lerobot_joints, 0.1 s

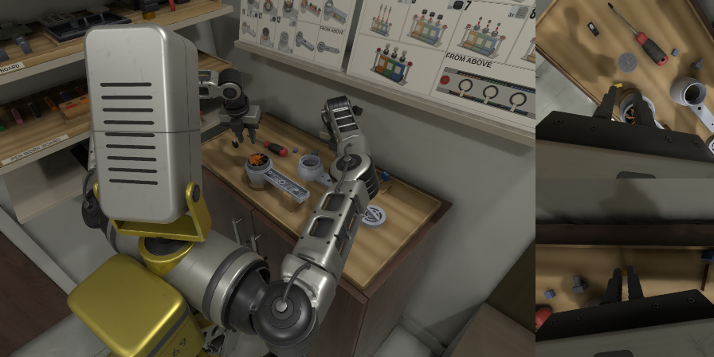R joints 99 -1 -107 36 -80 74 -143, 646 -49 48, 26 0 -96, 0 -100 0, 11. L joints 130 39 -118 101 105 -80 75, 477 191 145, 23 9 -97, 34 -94 0, 30. Torso joints 267. Base. Camera -109 -347 683, 58 47 -67, 56 -82 -9
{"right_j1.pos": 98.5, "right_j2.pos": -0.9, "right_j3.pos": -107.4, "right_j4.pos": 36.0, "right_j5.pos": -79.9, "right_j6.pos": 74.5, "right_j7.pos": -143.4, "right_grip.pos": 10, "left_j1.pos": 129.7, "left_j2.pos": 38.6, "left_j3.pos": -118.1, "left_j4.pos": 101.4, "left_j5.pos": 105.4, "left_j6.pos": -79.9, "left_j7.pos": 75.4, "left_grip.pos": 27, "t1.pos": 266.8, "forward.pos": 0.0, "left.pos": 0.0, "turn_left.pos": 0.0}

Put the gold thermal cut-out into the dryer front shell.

{"right_j1.pos": 98.5, "right_j2.pos": -0.9, "right_j3.pos": -107.4, "right_j4.pos": 35.9, "right_j5.pos": -79.9, "right_j6.pos": 74.5, "right_j7.pos": -143.4, "right_grip.pos": 7, "left_j1.pos": 127.0, "left_j2.pos": 39.3, "left_j3.pos": -119.9, "left_j4.pos": 95.2, "left_j5.pos": 106.1, "left_j6.pos": -81.3, "left_j7.pos": 78.7, "left_grip.pos": 27, "t1.pos": 266.8, "forward.pos": -0.2, "left.pos": 0.0, "turn_left.pos": 0.0}
